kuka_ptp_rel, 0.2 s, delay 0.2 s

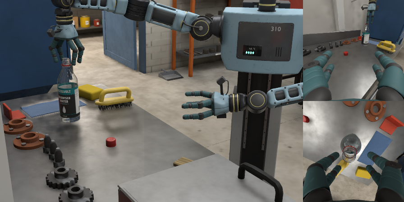R joints 12 107 -13 54 -76 98 -116, 302 -712 1115, 1 0 -100, -23 -97 0, 64, tips 18 -40 131, 19 40 131, -19 40 131, -19 -39 131. L joints 74 13 -102 89 -138 -10 -58, 422 -236 1018, 7 -99 -11, -100 -7 1, 98, tips 19 57 131, 19 -57 131, -19 -57 131, -19 57 131. Torso joints 720. Camera 1670 -53 1497, -91 -22 -35, -24 97 0

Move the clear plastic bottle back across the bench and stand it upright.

R: PTP_REL {A1 -4.80, A2 2.51, A3 4.74, A4 -3.05, A5 1.75, A6 2.28, A7 -1.41}
R: GRIP(64.5)
L: GRIP(97.9)
